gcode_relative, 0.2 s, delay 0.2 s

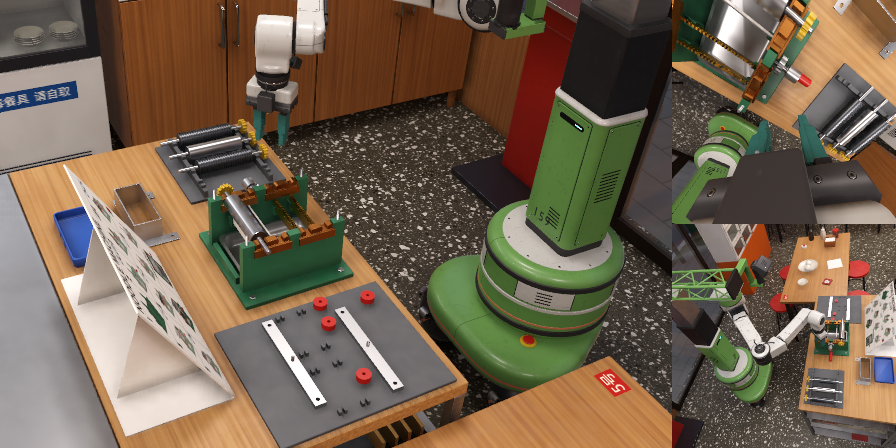R 816 -34 1020, 0 0 -100, 72 -70 0, 40. Base. Camera 1435 1329 1953, -40 -68 -61, -89 46 6

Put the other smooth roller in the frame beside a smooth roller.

M100 (base) -3.4 -3.2 -0.1
